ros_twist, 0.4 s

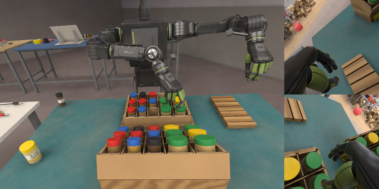R 534 130 921, 3 -2 -100, 75 66 1, 54, tips 15 12 124, 24 81 125, 7 81 125, -10 40 66, -22 40 58. L 481 458 1004, 0 -1 -100, -100 0 0, 15, tips 15 -32 124, 24 -62 126, 7 -62 125, -10 -41 66, -21 -39 59. Base. Camera 1116 46 1317, -85 -7 -51, -4 100 -7

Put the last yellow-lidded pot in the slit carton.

right_twist: {linear: {x: 0.090, y: -0.262, z: 0.003}, angular: {x: 0.00, y: 0.01, z: -0.49}}
right_gripper: {position: 0.054}
right_thumb: {thumb_x: 0.000, thumb_y: 0.000, thumb_z: 0.000}
right_index: {index_x: 0.000, index_y: 0.000, index_z: 0.000}
right_middle: {middle_x: 0.000, middle_y: 0.000, middle_z: 0.000}
right_ring: {ring_x: 0.000, ring_y: 0.000, ring_z: 0.000}
right_little: {little_x: 0.002, little_y: -0.003, little_z: 0.002}
left_twist: {linear: {x: 0.000, y: -0.001, z: 0.000}, angular: {x: 0.00, y: 0.00, z: 0.00}}
left_gripper: {position: 0.015}
left_thumb: {thumb_x: 0.000, thumb_y: 0.000, thumb_z: 0.000}
left_index: {index_x: 0.000, index_y: 0.000, index_z: 0.000}
left_middle: {middle_x: 0.000, middle_y: 0.000, middle_z: 0.000}
left_ring: {ring_x: 0.000, ring_y: 0.000, ring_z: 0.000}
left_little: {little_x: 0.000, little_y: 0.000, little_z: 0.000}
cmd_vel: {linear: {x: 0.000, y: 0.000}, angular: {z: 0.000}}
